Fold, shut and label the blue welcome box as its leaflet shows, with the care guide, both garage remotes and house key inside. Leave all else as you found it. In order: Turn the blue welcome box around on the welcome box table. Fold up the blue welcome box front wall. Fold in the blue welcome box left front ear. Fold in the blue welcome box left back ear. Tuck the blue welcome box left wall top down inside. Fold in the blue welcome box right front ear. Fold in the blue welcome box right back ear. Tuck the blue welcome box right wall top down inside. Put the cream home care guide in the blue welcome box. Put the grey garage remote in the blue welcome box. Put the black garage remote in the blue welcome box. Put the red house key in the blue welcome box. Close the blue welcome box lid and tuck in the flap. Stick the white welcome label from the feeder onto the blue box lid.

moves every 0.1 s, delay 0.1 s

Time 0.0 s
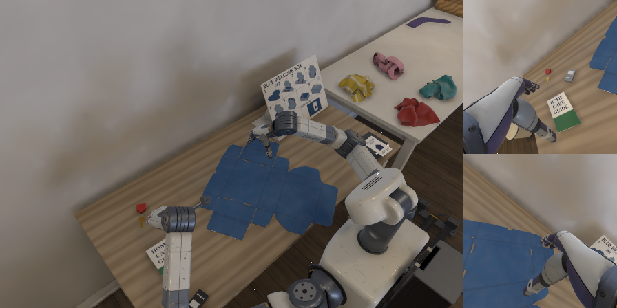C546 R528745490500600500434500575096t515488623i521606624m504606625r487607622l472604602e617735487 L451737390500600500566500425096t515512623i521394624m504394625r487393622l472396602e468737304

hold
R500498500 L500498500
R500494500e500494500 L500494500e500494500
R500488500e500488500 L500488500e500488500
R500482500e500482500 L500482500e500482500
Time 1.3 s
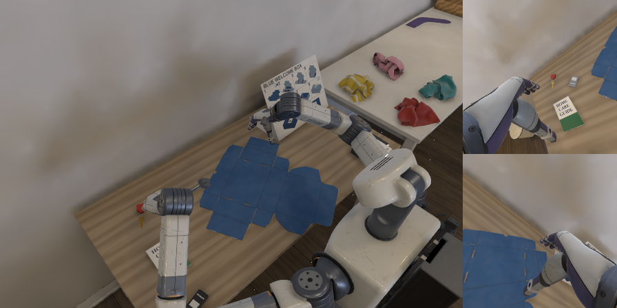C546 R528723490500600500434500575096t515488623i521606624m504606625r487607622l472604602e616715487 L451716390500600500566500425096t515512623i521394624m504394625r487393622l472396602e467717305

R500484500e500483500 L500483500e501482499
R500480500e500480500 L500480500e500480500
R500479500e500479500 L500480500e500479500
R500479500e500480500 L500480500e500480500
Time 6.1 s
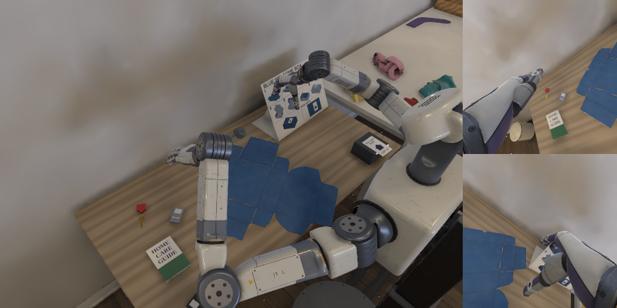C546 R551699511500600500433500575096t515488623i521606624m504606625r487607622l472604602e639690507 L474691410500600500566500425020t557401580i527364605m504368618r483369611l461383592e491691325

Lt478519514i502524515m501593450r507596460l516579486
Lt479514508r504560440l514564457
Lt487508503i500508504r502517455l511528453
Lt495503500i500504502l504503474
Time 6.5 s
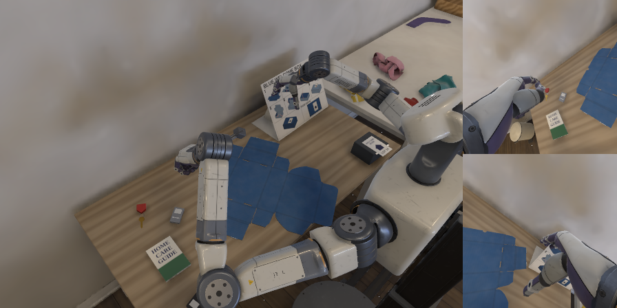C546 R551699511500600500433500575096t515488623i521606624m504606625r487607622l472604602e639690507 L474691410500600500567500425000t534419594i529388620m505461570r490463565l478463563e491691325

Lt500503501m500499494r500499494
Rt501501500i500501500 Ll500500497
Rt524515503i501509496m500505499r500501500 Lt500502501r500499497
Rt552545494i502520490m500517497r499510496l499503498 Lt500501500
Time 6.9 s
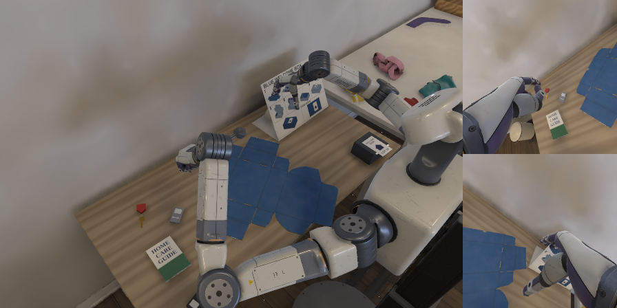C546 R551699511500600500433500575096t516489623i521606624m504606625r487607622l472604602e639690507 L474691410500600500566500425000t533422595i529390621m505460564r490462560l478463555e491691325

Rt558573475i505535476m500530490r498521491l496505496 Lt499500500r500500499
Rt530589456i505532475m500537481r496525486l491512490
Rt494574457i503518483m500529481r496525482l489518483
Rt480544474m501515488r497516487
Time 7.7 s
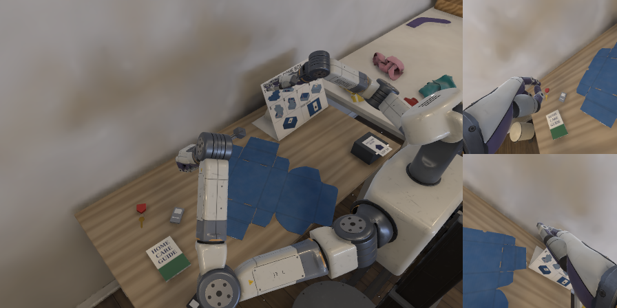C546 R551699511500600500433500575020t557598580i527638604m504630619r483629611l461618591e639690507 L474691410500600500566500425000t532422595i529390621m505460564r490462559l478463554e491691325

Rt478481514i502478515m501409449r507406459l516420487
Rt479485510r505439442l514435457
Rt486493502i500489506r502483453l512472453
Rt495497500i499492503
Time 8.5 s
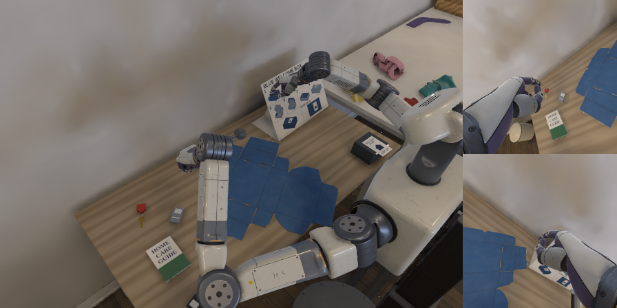C546 R552702511500600500431500573000t533579595i528609621m505540564r490537559l478538555e642692508 L476695411500600500563500422000t532422595i529390621m505460564r490462559l478463554e492692323

R519542500501489501500t499499499 L530543505500515500500
R519542500501488501500 L531544506500516500500
R518543500500488501500 L531545505500517500500
R517543500500489501500 L530545505500516500500
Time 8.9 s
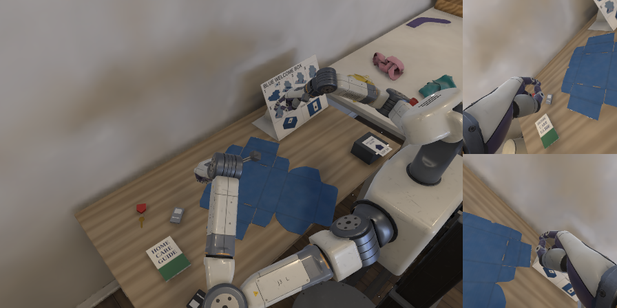C546 R560720511498600501420498560000t532578594i528609621m505540564r490537559l478537554e657703507 L489713413499600500543500410000t532422595i529390621m505460564r490462559l478463554e496695314

R518543500500489501500 L530545505500516499500
R518542500500489502500e538510493 L529544506500516499500
R519542501500489502500e536510491 L530544506500516500500
R519542501501489501500e532510490 L530544506501516500500
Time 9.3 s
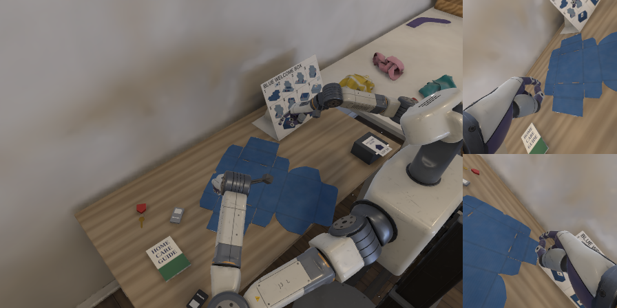C546 R567738511496600501412496547000t532578594i528609621m505540564r490537559l478537554e672708504 L501732415500600499521499402000t532422595i529390621m505460564r490462559l478463554e498699311

R518542500501489501500e529507490 L529544505501516500500
R517542500500489501500 L529544505500515499500
R518542500500489501500 L530544505500515500500
R518543501500489501500 L530544506500516500500
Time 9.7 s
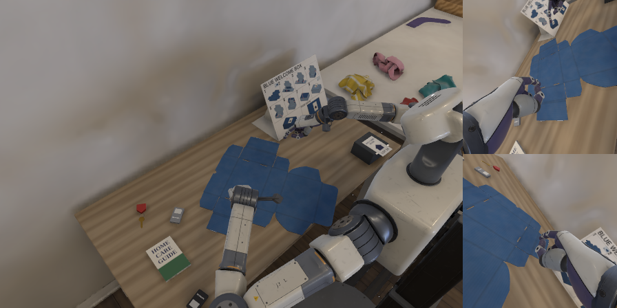C546 R575756511495600501405495531000t532578594i528609621m505540564r490537559l478537554e683711499 L514751418500600500499500400000t532422595i529390621m505460564r490462559l478463554e500707312

R518542501501489502500 L530544505500516500500
R518543500501489502500 L529544505500516500500
R518542500500489501500 L530545505500516500500
R515539500500490501500 L527543506500514500500
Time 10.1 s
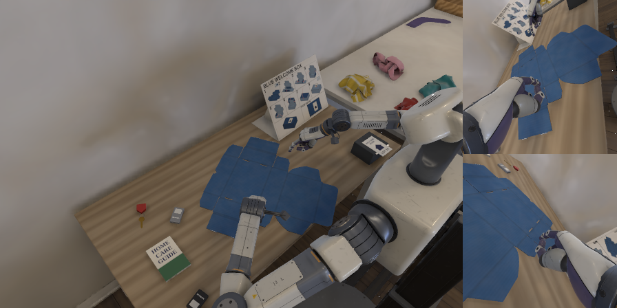C546 R581771511493600501402493518000t532578594i528609621m505540564r490537559l478537554e689712497 L525767419500600500478499402000t532422595i529390621m505460564r490462559l478463554e501714315

R511536499500493501500 L523540505500512500500
R506534498500495500500 L517538505500509500500
R502530498 L509534504
R499523498 L503527503
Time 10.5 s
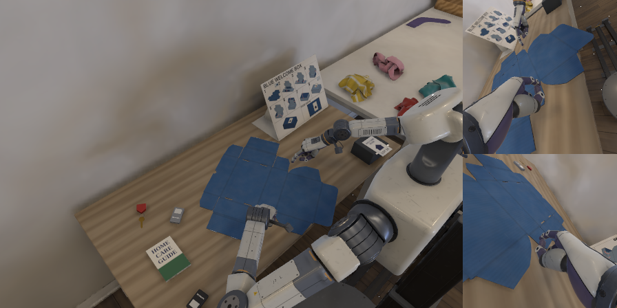C546 R585788510492600500401492508000t532578594i528609621m505540564r490537559l478537554e690717494 L534786422500600499463499407000t532422595i529390621m505460564r490462559l478463554e505726321

R499513498 L500515502501500500500
hold
hold
hold
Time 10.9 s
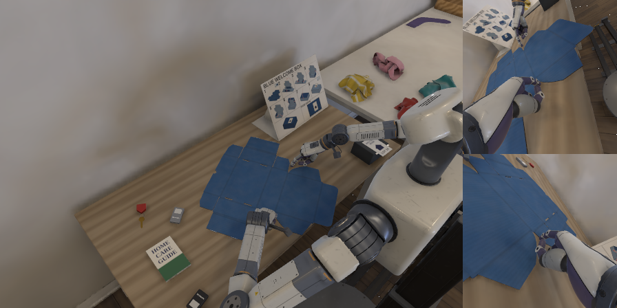C546 R585791510492600500401492508000t532578594i528609621m505540564r490537559l478537554e689718494 L534789422500600500463500407000t532422595i529390621m505460564r490462559l478463554e506728322

R500502501 L500503501
R500507501 L501507503
R499510500500499500500 L501510504
R499510500 L501510504
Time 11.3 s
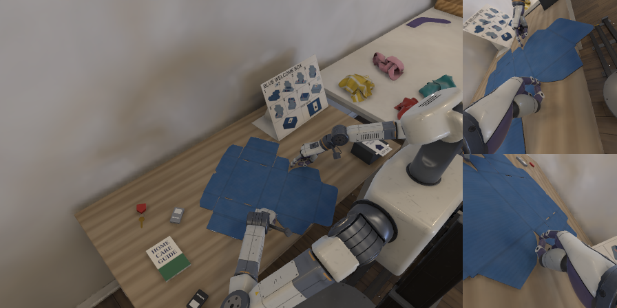C546 R585793510492600500401492507000t532578594i528609621m505540564r490537559l478537554e688719494 L534792423500600500463500407000t532422595i529390621m505460564r490462559l478463554e507730323

R498507499 L502507505500499500500
R497506496i500500501 L502506506
R496504495500499499500i501500501 L501504507499499500500
R495503495i501498501 L500503508
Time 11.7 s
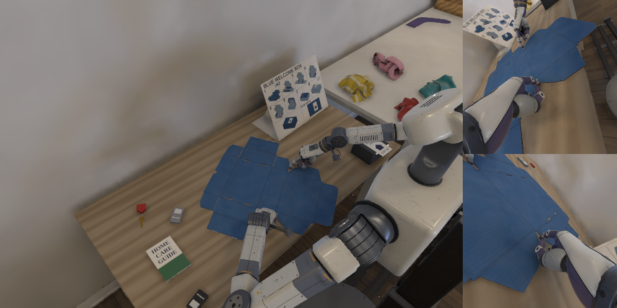C546 R584794509491600501401491507000t532578594i528612621m505540564r490537559l478537554e687720493 L535793426500600502464502407000t532422595i529390621m505460564r490462559l478463554e508731324

R494503495 L501502508
R494503496 L503502507
R493503499i502498501 L506502504i499500500
R491503502500501499500 L509502502498501501500
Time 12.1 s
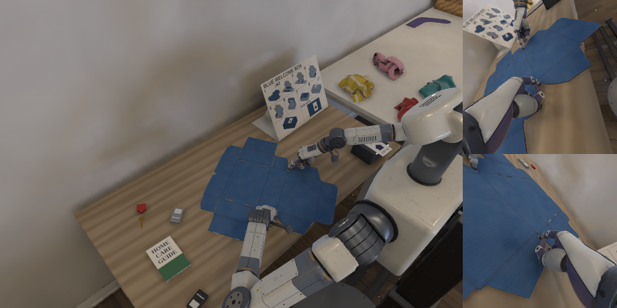C546 R581794508491600501401491507000t532578594i528609622m505540564r490537559l478537554e686721493 L536792428500600502464502407000t532422595i528392622m505460564r490462559l478463554e508733327

R488503504500503499500i503500500 L513502502498503501500
R487502505500504499500 L515502503498503501500i502497499
R486502505500503499500i502502499 L516502503498503500500
R485501505500503499500 L517502504498503500500i503496499
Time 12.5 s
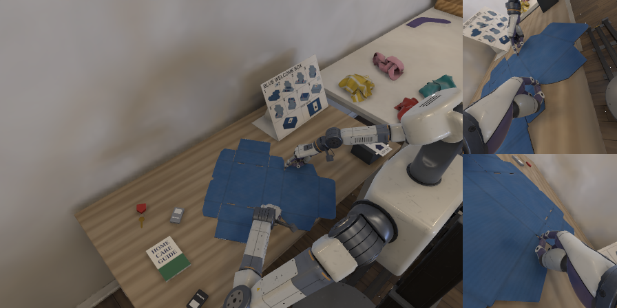C546 R576794510490599501401490511000t532578594i529608622m505540564r490537559l478537554e682724494 L541792429500600501461501408000t532422595i527392622m505460564r490462559l478463554e509735329

R485500504500503500500i502503499 L516501504498503501500
R487500502500502500500 L513501504498503501500i503496498
R488500501500502500500 L512501505
R488500501500502500500 L511501505498502501500
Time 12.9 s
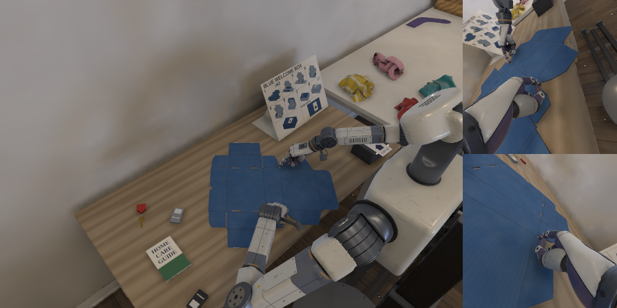C546 R571794511490599501402490515000t532578594i529610621m505540564r490537559l478537554e677726494 L547792431500600499458499409000t532422595i529391621m505460564r490462559l478463554e510738332

R491500501i501501500 L508501503
L504501502i500497499
hold
hold
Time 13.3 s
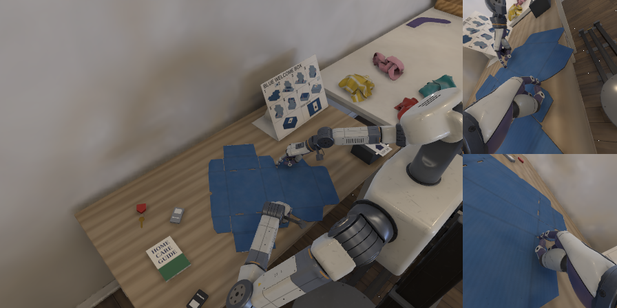C546 R569794512490599501402490516000t532578594i530611621m505540564r490537559l478537554e675727494 L549792432499600499457498410000t532422595i530389621m505460564r490462559l478463554e511739334

Ri500501500
R495502500500501500500 L503501502i499499500
R489503500500502500500 L507501504499501500500
R485503500501502500500i500500499 L511501507499502500500i499500500
R483501500501502500500 L512501508
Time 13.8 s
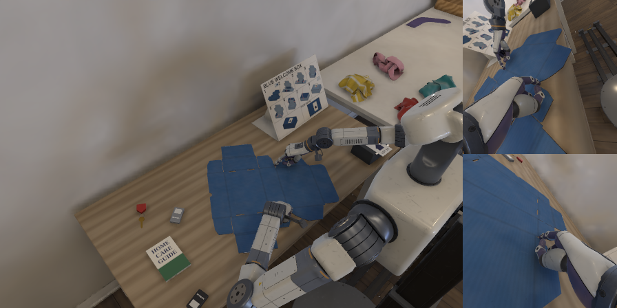C546 R567794512489599502402489518000t532578594i529613621m505540564r490537559l478537554e674728493 L550792432499600498456498410000t532422595i529389621m505460564r490462559l478463554e511740335

R481500499500503500500 L514501510499502501500
R479500499500503500500i500497501 L515501512
R477499497500502500500 L516501515499502501500i501500500
R474500496501502500500i500497501 L516501517
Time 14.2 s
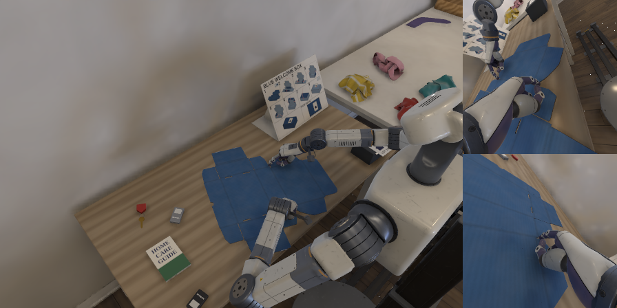C546 R558794511489599502403488522000t532578594i529610621m505540564r490537559l478537554e665732492 L557792437499600498454497411000t532422595i528389621m505460564r490462559l478463554e514744343

R475501494 L515500517499501500500
R478500494500501500500 L513500516499501500500
R482499494 L510501515
R485499494 L508501513i501500500
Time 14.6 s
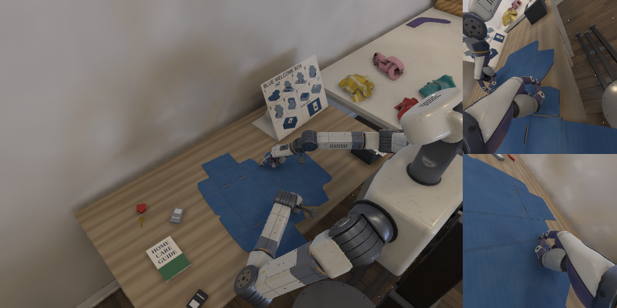C546 R548793509488599503404488524000t532578594i528608621m505540564r490537559l478537554e657735491 L563792444499600497452497412000t532422595i529390621m505460564r490462559l478463554e517747351

R487499494 L506501512
R488500494 L505501512
R491500497i500501500 L503501509
hold
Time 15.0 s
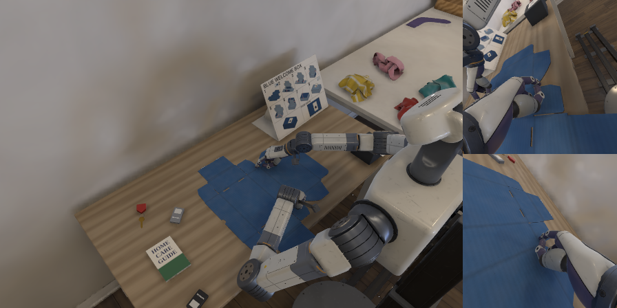C546 R543793506489599503404488523000t532578594i529608622m505540564r490537559l478537554e652736490 L565792449499600497452497412000t532422595i530391621m505460564r490462559l478463554e519748356

Ri500501500 Li499499500
hold
hold
R508485505500499500500 L505498497
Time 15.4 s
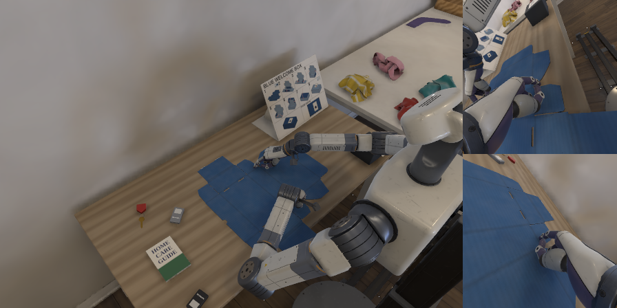C546 R542793506489599503404488523000t532578594i529610621m505540564r490537559l478537554e652736490 L565792449499600497452497412000t532422595i529390621m505460564r490462559l478463554e519748356

R518471509500498500500 L508492493
R530472507500496499500 L499478490500499501500
R539483500500493498500 L484467491500498500500
R544492495500491498500 L466474500501494500500
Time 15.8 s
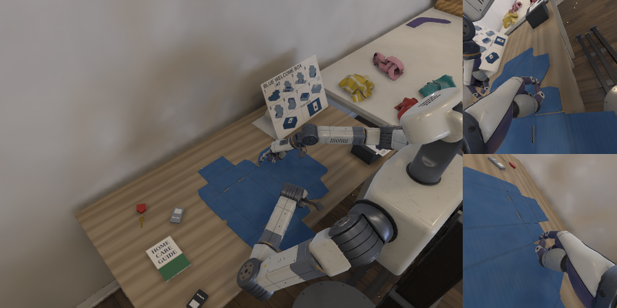C546 R554783508490599503402489518000t532578594i529610621m505540564r490537559l478537554e664730494 L564784446498600497454497411000t532422595i529390621m505460564r490462559l478463554e516746353

R544497493500490498500 L455489512502491500500
R544499491500490497500 L450499519503489499500
R544499489499490497500 L450502522503488499500
R543499484499489497500 L453503526503487500500
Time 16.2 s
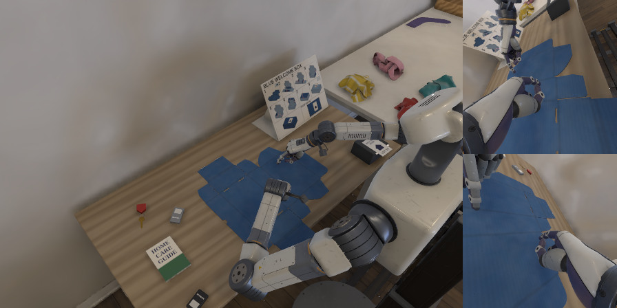C546 R572782505493600502400493504000t532578594i529610621m505540564r490537559l478537554e681722495 L544781452500600501468501405000t532422595i529390621m505460564r490462559l478463554e512742352

R539499479500488497500 L458502531503487500500
R533499472500487496500 L465502538503487500500
R528499465499487496500 L472502545504487500500
R521499460499488496500 L482502550504487500500
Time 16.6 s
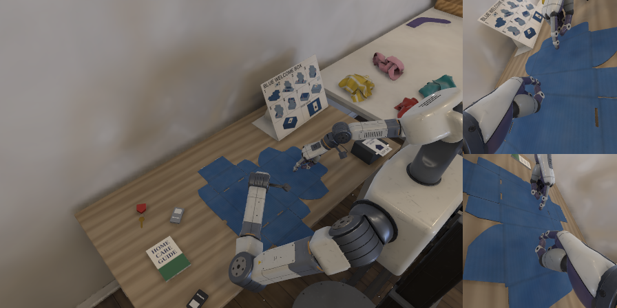C546 R587781493497600501401497486000t532578594i529610621m505540564r490537559l478537554e692716494 L529782468500600505486505401000t532422595i529390621m505460564r490462559l478463554e513742361

R515498457500488497500 L490501552504488500500
R510498455500489497500 L497500554503489500500
R508500457500489497500 L499501553503489501500
R506506463499491497500 L501505550503490501500
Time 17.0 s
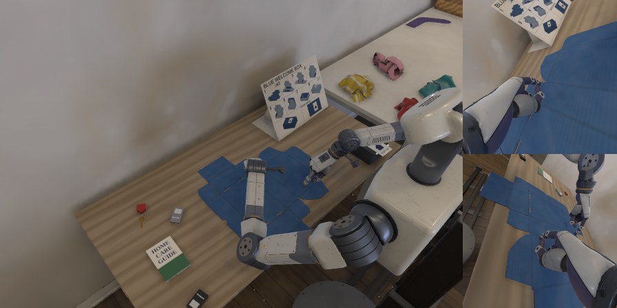C546 R592781475501600502405502470000t532578594i529610621m505540564r490537559l478537554e694716493 L526783490500600509502509400000t532422595i529390621m505460564r490462559l478463554e521743380

R504514471499493498500e494508499 L501512541503491500500
R501520484500496499500 L502520524502494500500
R498522495 L502525508
R498515499 L502519500
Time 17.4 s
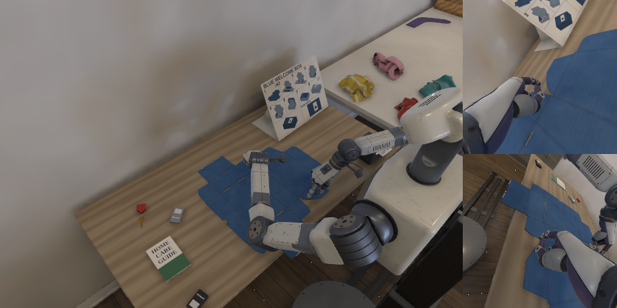C546 R593788467503600502407503463000t532578594i529610621m505540564r490537559l478537554e691720492 L527790501499599511511511401000t532422595i529390621m505460564r490462559l478463554e528743390

L501507499501500501500
hold
R500500500
hold
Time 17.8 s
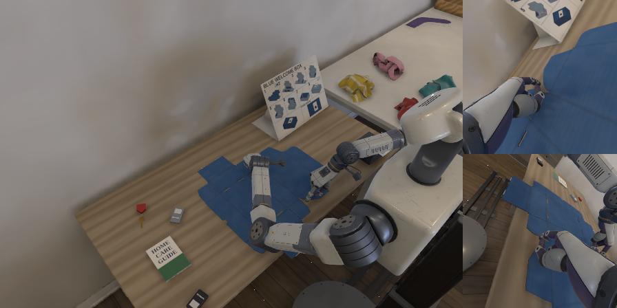C546 R593790467503600502407503464000t532578594i529610621m505540564r490537559l478537554e691720492 L527792501498599511511512401000t532422595i529390621m505460564r490462559l478463554e529743389

R499503501 L500503500
R497507501 L500507499
R496509501 L501509498
R495508502 L501508497
R494505503 L502505495i500501500
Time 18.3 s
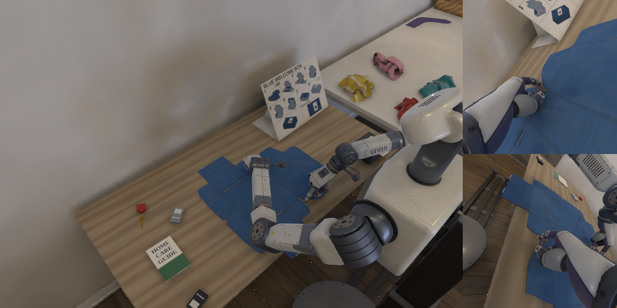C546 R591792468503600501407503463000t532578594i529610621m505540564r490537559l478537554e690722491 L527794500498599512511512401000t532422595i529389621m505460564r490462559l478463554e529744388

R494504505500500499500i499500500 L503505493
R494503506 L503504493
R493502506 L503504493i500504502
R496502506i497499501 L499504491
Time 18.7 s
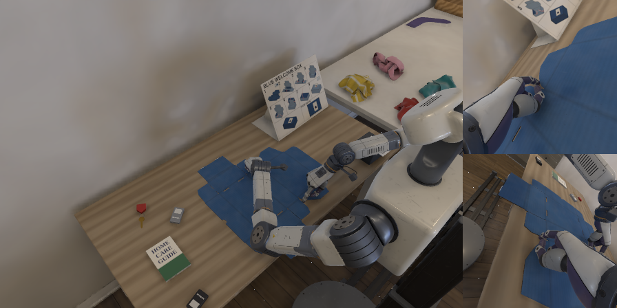C546 R589792469502600501407502463000t532578594i530611621m505540564r490537559l478537554e687723492 L528795498498599513511513401000t532422595i529386620m505460564r490462559l478463554e529746386

R501502506 L493505488i500506502
R505502508i497498501 L486505484i500507503
R507502512501501499500i498497501 L481506480498501500500i499508503
R508503516i498496501 L476507477
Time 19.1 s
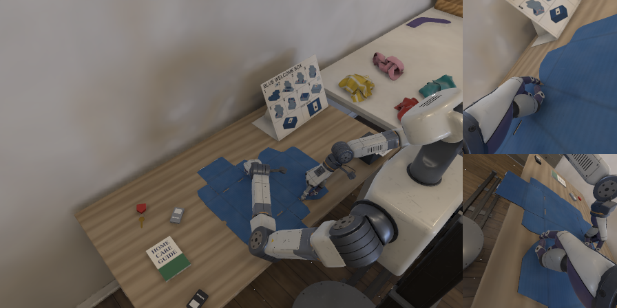C546 R589792471502600501407502463000t532578594i529613620m505540564r490537559l478537554e688722492 L525795493498599513511513401000t532422595i531385619m505460564r490462559l478463554e526747380

R507503519500502499500 L474507475497502500500i498510504
R505504523500503500500i498494502 L474508474497503500500i497510504
R503504526500503500500 L475509474497503499500i497511504
R500504529500503499500 L477509475496503499500i497512505
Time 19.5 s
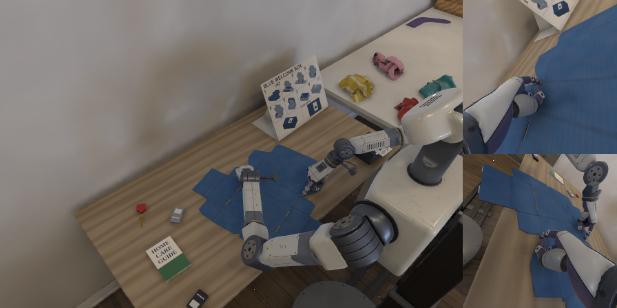C546 R592793479501600500406501465000t532578594i530612620m505540564r490537559l478537554e691719493 L515796484498599513507514401000t532422595i530384619m505460564r490462559l478463554e520745371

R498504530501504499500i497494503 L478509475495504500500i498513505
R495504531501505499500i496494503 L480510475495505500500i498514505
R493504531501505499500i495494503 L482510474495505500500i499515506
R491504531501506499500i495494502 L485511472495506500500i500516506
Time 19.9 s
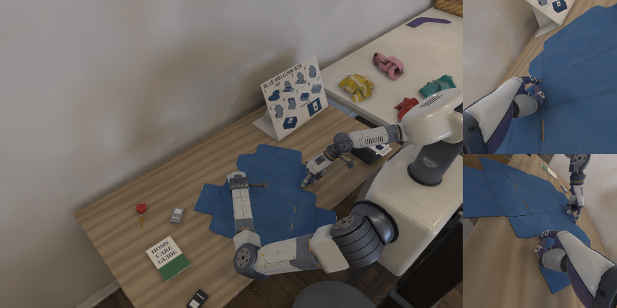C546 R590793490499600499405499469000t532578594i531610621m505540564r490537559l478537554e689719493 L507796475499599513501513401000t532422595i528383618m505460564r490462559l478463554e514742363

R489504529500506499500i494495502 L487511472494507500500i500518506
R486504528501506499500 L489511472494507500500
R484504527501506499500 L491512471493508500500i501520507
R482503525501507500500 L494512471493508500500i501520507
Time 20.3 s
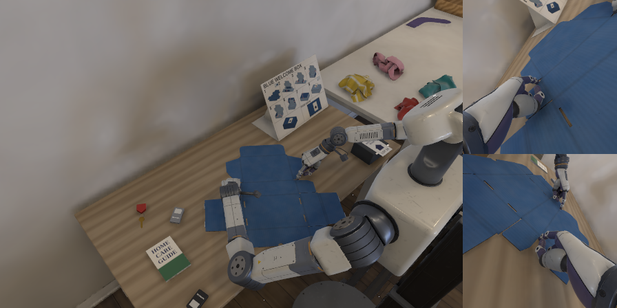C546 R587792499498600499403498475000t532578594i529606623m505540564r490537559l478537554e686720494 L502795466500599512494512401000t532422595i527384618m505460564r490462559l478463554e511740357

R480503523501507500500i496499500 L497512471493508500500i501522507
R480502519501507499500i497502499 L499512473493508500500i502523507
R481501516501506499500i497505498 L501513475493508501500i502524507
R484502512500505499500 L502513479493507501500i502524507
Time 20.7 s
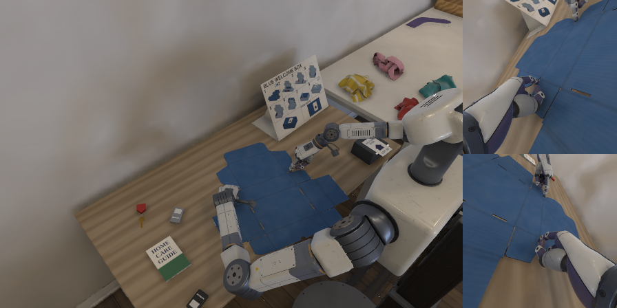C546 R579792508496600499401496484000t532578594i526602624m505540564r490537559l478537554e678723495 L500795456501600510484510402000t532422595i527385619m505460564r490462559l478463554e508737348

R485501509500504500500i500506498 L504512481492506501500i502525507
R489501506i500505498 L504512485492505500500i503526507
Ri500506498 L503513490i503526507
R497501501i501507498 L502514493494503501500i503527507
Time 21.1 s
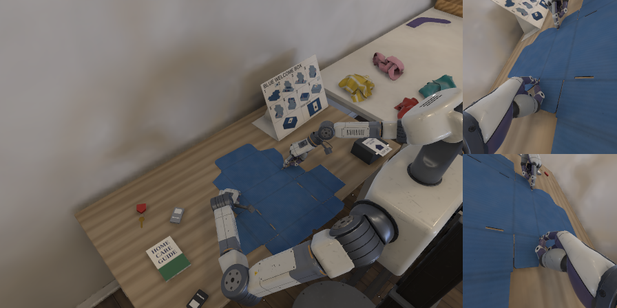C546 R574792511496600499401496488000t532578594i525604623m505540564r490537559l478537554e675724496 L501794451501600508479508403000t532422595i527388620m505460564r490462559l478463554e507736345

Ri501507498 Li502527506
Ri502508497 Li502527506
Ri503509497
Ri503509497
